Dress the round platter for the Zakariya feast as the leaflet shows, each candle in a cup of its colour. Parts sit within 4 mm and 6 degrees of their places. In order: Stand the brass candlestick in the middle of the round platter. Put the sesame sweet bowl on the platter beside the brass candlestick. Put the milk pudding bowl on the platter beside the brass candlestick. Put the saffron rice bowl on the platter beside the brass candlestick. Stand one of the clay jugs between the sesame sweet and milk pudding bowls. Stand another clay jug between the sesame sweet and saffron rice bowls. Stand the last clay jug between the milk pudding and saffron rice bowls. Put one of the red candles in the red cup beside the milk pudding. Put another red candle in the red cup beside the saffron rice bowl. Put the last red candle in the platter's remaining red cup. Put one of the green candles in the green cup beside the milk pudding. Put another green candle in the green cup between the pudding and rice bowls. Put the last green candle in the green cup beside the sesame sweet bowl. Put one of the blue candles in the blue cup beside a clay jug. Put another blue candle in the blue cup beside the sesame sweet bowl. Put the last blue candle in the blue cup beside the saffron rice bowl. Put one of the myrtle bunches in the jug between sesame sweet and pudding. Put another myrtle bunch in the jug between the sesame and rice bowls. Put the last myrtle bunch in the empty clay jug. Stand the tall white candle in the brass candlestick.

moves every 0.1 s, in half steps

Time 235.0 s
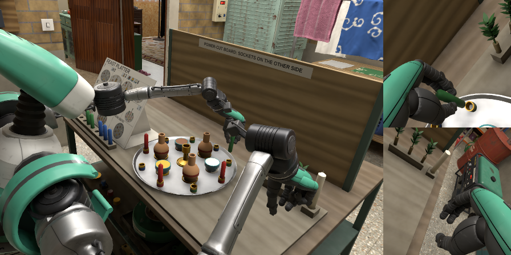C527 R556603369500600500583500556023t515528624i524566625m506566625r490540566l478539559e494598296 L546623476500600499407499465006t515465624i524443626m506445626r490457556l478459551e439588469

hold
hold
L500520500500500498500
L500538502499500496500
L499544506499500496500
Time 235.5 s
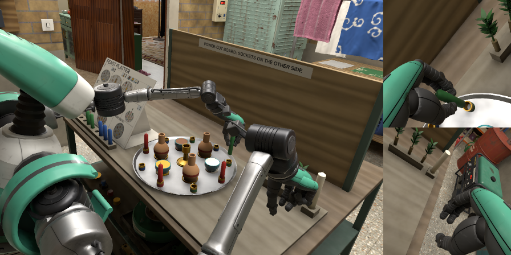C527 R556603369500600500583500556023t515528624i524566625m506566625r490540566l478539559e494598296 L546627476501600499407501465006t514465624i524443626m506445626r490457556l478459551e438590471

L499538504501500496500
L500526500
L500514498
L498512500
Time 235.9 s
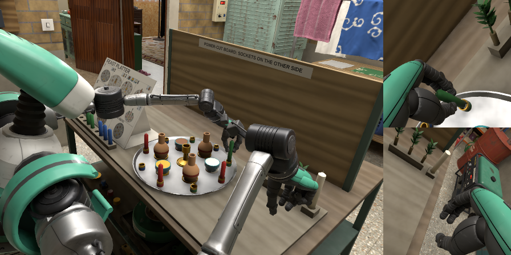C527 R556603369500600500583500556023t515528624i524566625m506566625r490540566l478539559e494598296 L546633476503600499407502465006t514465624i524443626m506445626r490457556l478459551e437593474

L498516500
L500520502
L500522500
L500516500
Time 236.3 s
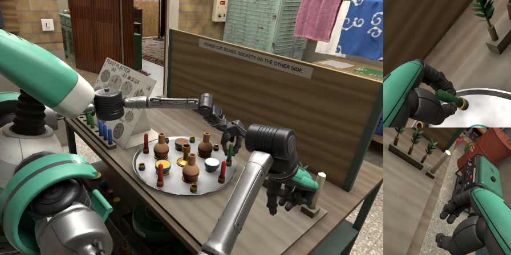C527 R556603369500600500583500556023t515528624i524566625m506566625r490540566l478539559e494598296 L546637477503600499407502465006t514465624i524443626m506445626r490457556l478459551e437595474

L498508500
hold
hold
L500500498
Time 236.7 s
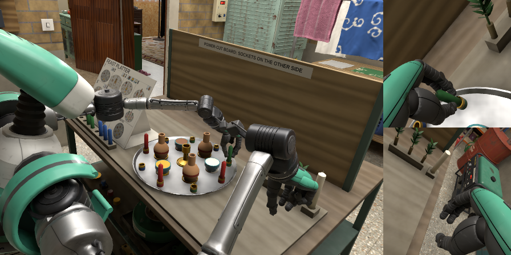C527 R556603369500600500583500556023t515528624i524566625m506566625r490540566l478539559e494598296 L546639477503600499407502464006t514465624i524443626m506445626r490457556l478459551e437596475

hold
Lt500488496i498509497m500506497
Lt500496499i499503499m500502499
L498500500500498500500t500501500i500499500m500499500
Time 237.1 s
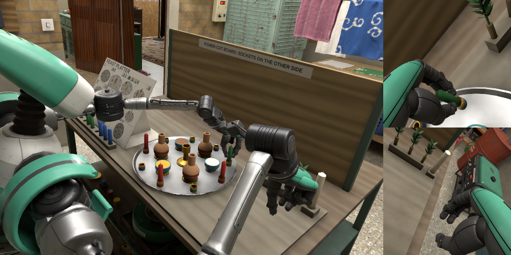C527 R556603369500600500583500556023t515528624i524566625m506566625r490540566l478539559e494598296 L546639477503600499407502464007t514466624i524443626m506445626r490457556l478459551e437596474

Lt500501500
Lt500502500i500498500m500498500
L500500500t500502500i500498500m500498500
L500496500t500505500i500494500m500492500r500501501l500501501
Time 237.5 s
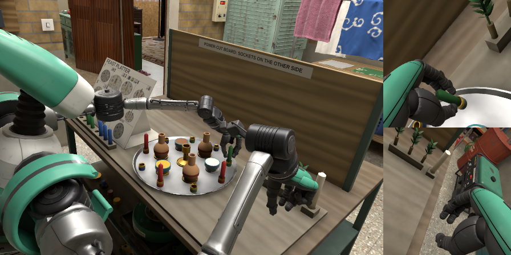C527 R556603369500600500583500556023t515528624i524566625m506566625r490540566l478539559e494598296 L546639477503600499407502464012t514468625i524440626m506443626r490457556l478459551e437596474

L500482500t501506500i500491499m500488499r500501502
L500466500500502500500t501504500i500493500m500491500r500501505l500501504
L500454500i500497500m500496500r500501504
L498446500t500501500i500499500m500499500r500501507l501501506
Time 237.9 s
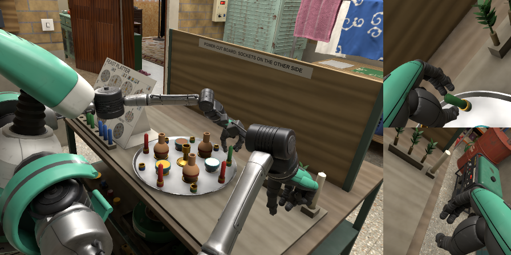C527 R556603369500600500583500556023t515528624i524566625m506566625r490540566l478539559e494598296 L546632477503600499407502464026t515473625i524432626m506432625r490459560l478460554e438593473

L494452499
L488460500500502500500t500501500r500501505l501501504e488476510
L466472498r500500502l500500502
L442480496
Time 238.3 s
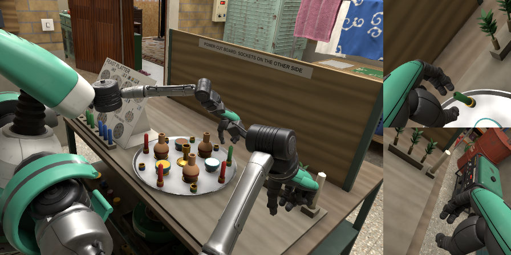C527 R556603369500600500583500556023t515528624i524566625m506566625r490540566l478539559e494598296 L543624476503600499406502465027t515474625i524432625m506432625r490460566l479461559e435589477

L417484496500502500500
L402484494
L396484491498504502500e417490569
L394484490e417490559
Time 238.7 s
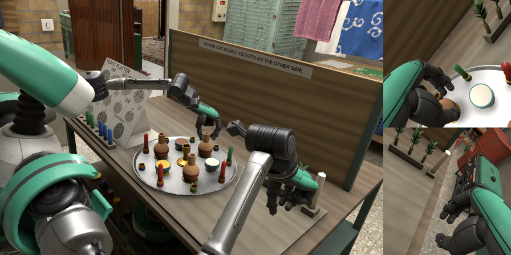C527 R556603369500600500583500556023t515528624i524566625m506566625r490540566l478539559e494598296 L521620475503600499406503467027t515474625i524432625m506432625r490459566l478461559e418587493

L394484492500504502500e419492549
L394484492500504502500e418498543
L394482492499504504500e419496535
L394486492499506504500e418496529
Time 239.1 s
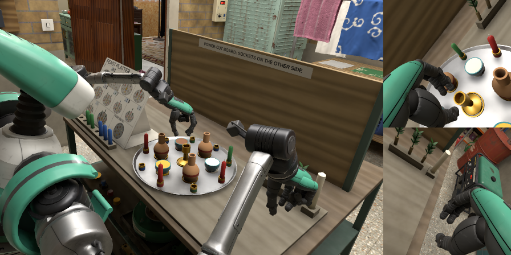C527 R556603369500600500583500556023t515528624i524566625m506566625r490540566l478539559e494598296 L498617473503600500405502470027t515474625i524432625m506432625r490459566l478461559e400586503

L395484496
L394486500500504502500
L394488504499506504500
L395490511499506504500
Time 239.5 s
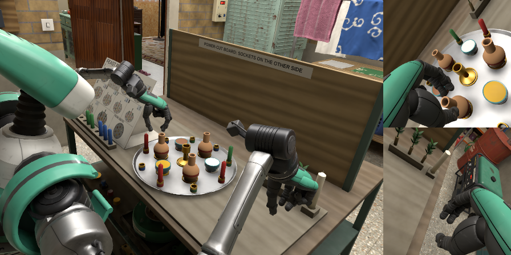C527 R556603369500600500583500556023t515528624i524566625m506566625r490540566l478539559e494598296 L475614474502600500404502473027t515474625i524432625m506432625r490459566l478461559e381587508

L396492517498506502500
L397494523498506502500
L400496530500506502500
L405500537
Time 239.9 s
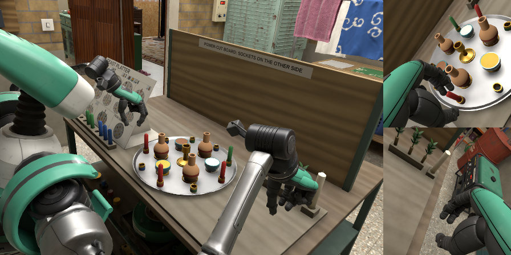C527 R556603369500600500583500556023t515528624i524566625m506566625r490540566l478539559e494598296 L454613479502600499403502477027t515474625i524432625m506432625r490459566l478461559e357591506

L409502544499504504500
L415504548499506504500
L418508555
L423510562500504502500
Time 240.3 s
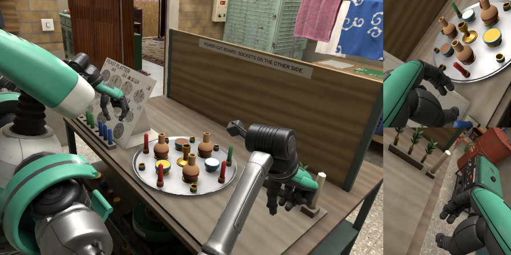C527 R556603369500600500583500556023t515528624i524566625m506566625r490540566l478539559e494598296 L438614489501600499402501480027t515474625i524432625m506432625r490459566l478461559e335595497

L426512569500504502500
L428514575500504502500e440514449
L430516579e455516456
L434516580500504500500e464514461
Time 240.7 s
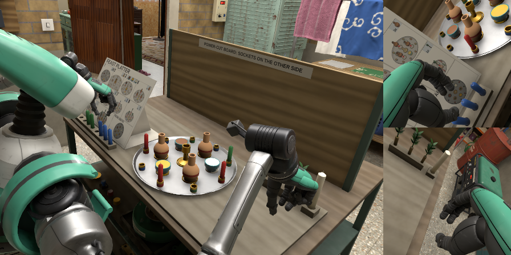C527 R556603369500600500583500556023t515528624i524566625m506566625r490540566l478539559e494598296 L420618507500600498402500483027t515474625i524432625m506432625r490459566l478461559e321599486

L434518578e475510469
L434518578502502502500e478508474
L437518571502502502500e489504484
L447520562
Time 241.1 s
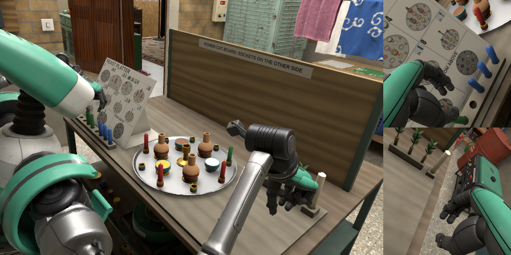C527 R556603369500600500583500556023t515528624i524566625m506566625r490540566l478539559e494598296 L408622521500600498401500484027t515474625i524432625m506432625r490459566l478461559e316601480

L462518544502502500500
L477518527
L490510512
hold
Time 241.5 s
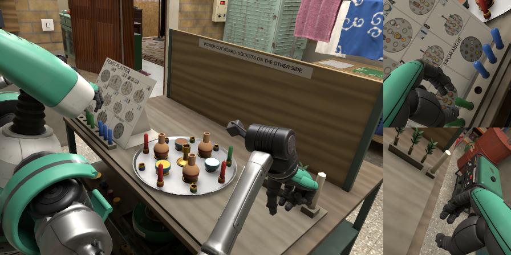C527 R556603369500600500583500556023t515528624i524566625m506566625r490540566l478539559e494597296 L402625528500600499401500485027t515474625i524432625m506432625r490459566l478461559e315601479

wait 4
L502498498
hold
hold
hold
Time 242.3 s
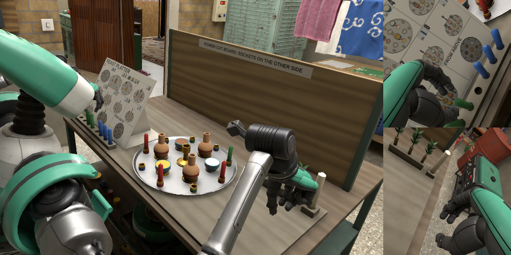C527 R556603369500600500583500556023t515528624i524566625m506566625r490540566l478539559e494597296 L403625528500600499401500485027t515474625i524432625m506432625r490459566l478461559e315601479

L498510500
L498522498
L498532498
L498540500t500497500i500503500m500502500
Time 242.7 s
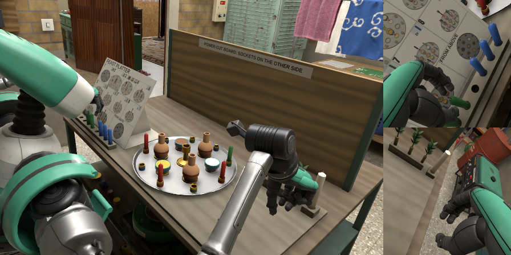C527 R556603369500600500583500556023t515528624i524566625m506566625r490540566l478539559e494597296 L402630528500600499401500485027t515474625i524432625m506432625r490459566l478461559e314601477

L498542500t500494500i500505500m500505500
L500542500i500505500
L500534500t500495500i500505500m500505500
L500522500t500495500i500505500m500505500
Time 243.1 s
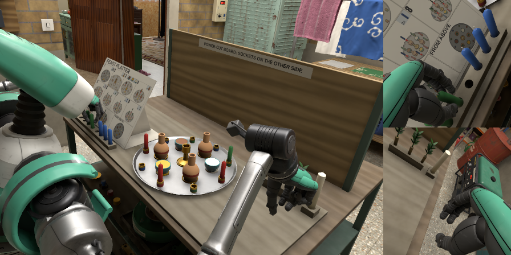C527 R556603369500600500583500556023t515528624i524566625m506566625r490540566l478539559e494597296 L402638528500600499401500485015t515468625i524438626m506438625r490459566l478461559e313601476

L500510500t500495500i500506500m500505500
Lt500495500i500506500m500505500
Lt500500499i500502500m500502500
Lt501493498i499503499m500502499
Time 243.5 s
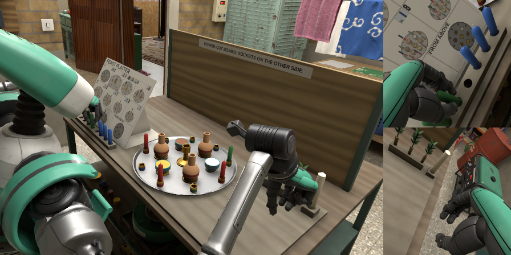C527 R556603369500600500583500556023t515528624i524566625m506566625r490540566l478539559e494597296 L402639528500600499401500485010t515467625i524442626m506441626r490459566l478461559e313601476

L500498500t501486495i498505497m500504497r500500497l501500498
L500484500t502481493i498508496m500507496
L500466498l501500497
L502448498500502500500t502484494i498509497r500500497e510506514
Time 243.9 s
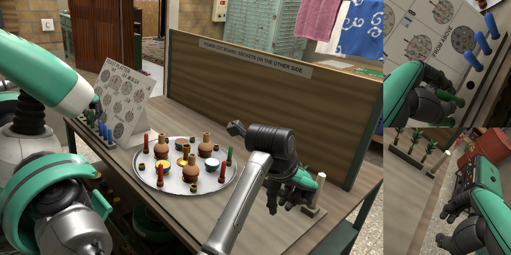C527 R556603369500600500583500556023t515528624i524566625m506566625r490540566l478539559e494597296 L402634528500600499401500485007t515463624i524442625m506441625r490459563l479461557e313600476

L505434497498504500500l500500498
L512430490498504500500m500508497r500500497l500500498
L519432483500504502500
L528438476r500500497l500499498
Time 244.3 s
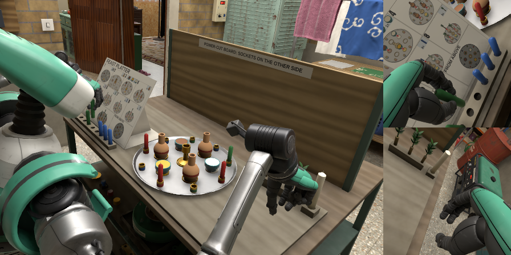C527 R556603369500600500583500556023t515528624i524566625m506566625r490540566l478539559e494597296 L405620525499600499401499488007t515463624i523441625m506441625r490460560l479461554e317600480

L538446470500504500500
L549456460r500499497l500499498
L559466453500506500500
L568476445500508500500
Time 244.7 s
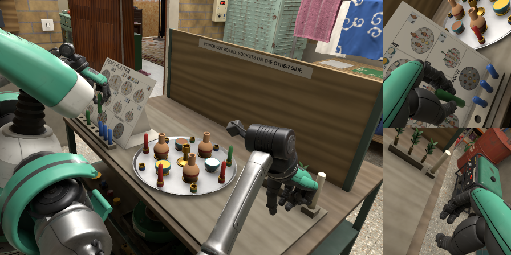C527 R556603369500600500583500556023t515528624i524566625m506566625r490540566l478539559e494597296 L417611516499600499400499492007t515463624i523441625m506441625r491459557l478459552e322598487

L573486439498506500500r499499499l500499499
L578496436500506500500
L580504434500508498500
L580508432500510498500
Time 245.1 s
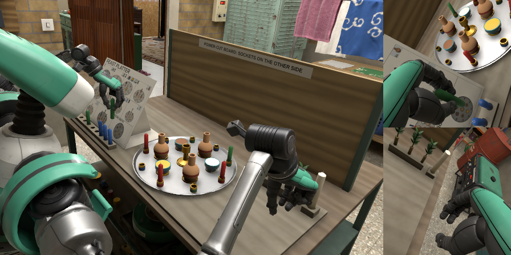C527 R556603369500600500583500556023t515528624i524566625m506566625r490540566l478539559e494597296 L434611502499600499400499498007t515463624i523441625m506441625r490458556l478458551e332596495

L580508432498510500500
L580510432498510500500
L582510433500510498500e575482535
L580510432500510498500
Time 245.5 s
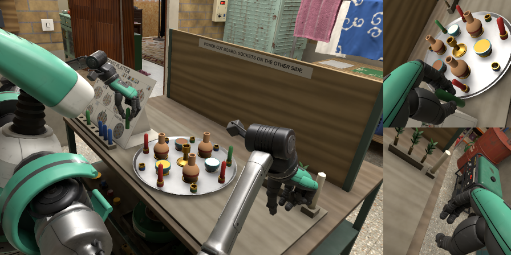C527 R556602369500600500583500556023t515528624i524566625m506566625r490540566l478539559e494597296 L451613487499600499400499505007t515463624i523441625m506441625r490458556l478458551e348593504

L580508432500510498500
L580510432500508500500
L580510432500508500500e597484514
L580510432500510498500e596482506
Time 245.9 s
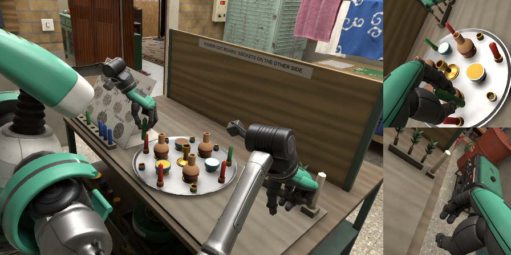C527 R556603369500600500583500556023t515528624i524566625m506566625r490540566l478539559e494597296 L469615472498600499401498512007t515463624i523441625m506441625r490458556l478458551e368590508

L580510432500510498500e595484500
L580510432500508498500
L582508433498506498500
L580510432498506498500
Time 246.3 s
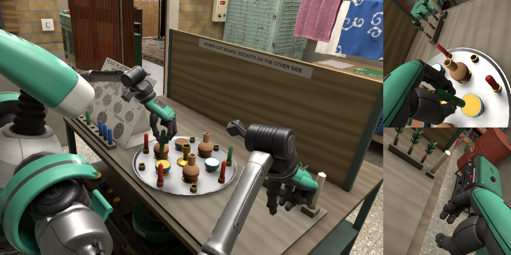C527 R556602369500600500583500556023t515528624i524566625m506566625r490540566l478539559e494598296 L486618457498600498402499518007t515463624i523441625m506441625r490458556l478458551e390587507

L580510432500506498500e592488471
L582508435500506498500e591488463
L580508434500506498500t501485495m499508496r500499499e586490458
L573510439500504498500
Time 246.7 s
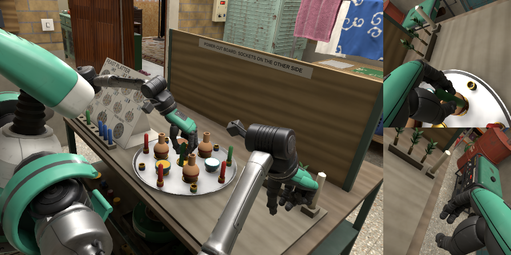C527 R556602369500600500583500556023t515528624i524566625m506566625r490540566l478539559e494597296 L502620444498600499403499522007t515463624i523441625m506441625r490458556l478458551e410585499

L566512448500504498500
L546514465
L528514480
L512508492
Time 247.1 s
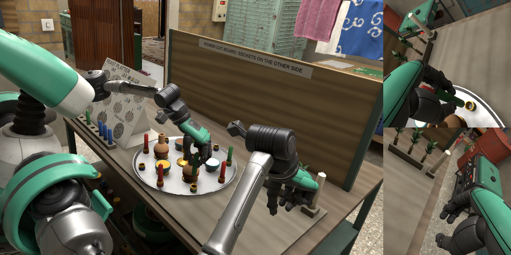C527 R556603369500600500583500556023t515528624i524566625m506566625r490540566l478539559e494598296 L512623435498600499403499524007t515464624i523442625m506442625r490457556l478458551e421586491

L502502498
hold
hold
hold
L500518502498502498500
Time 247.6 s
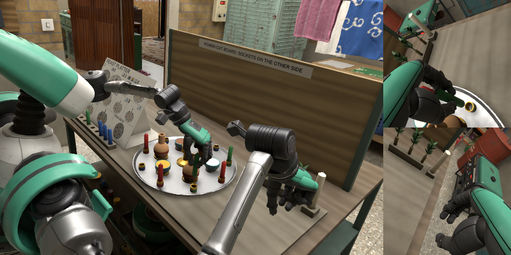C527 R556603369500600500583500556023t515528624i524566625m506566625r490540566l478539559e494598296 L513623435499600499403500524007t515464624i523442625m506442625r490457556l478458551e421586491

L497538504497502493500
L497544504497500493500
L499536504
L500524500e497506504
